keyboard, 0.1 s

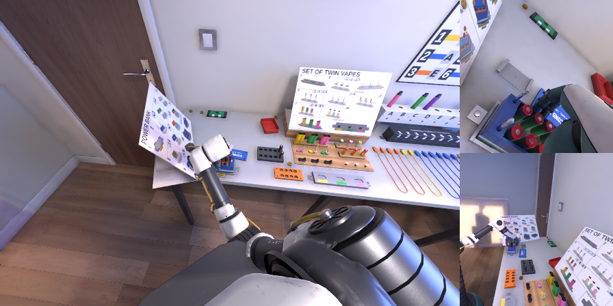R -34 593 472, 2 100 -1, 11 1 99, 62, tips 15 8 124, 24 84 125, 6 84 125, -10 43 56, -22 42 51. Base. Head -32 47. Camera 646, 1 75 66, 100 -2 0

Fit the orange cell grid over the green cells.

-
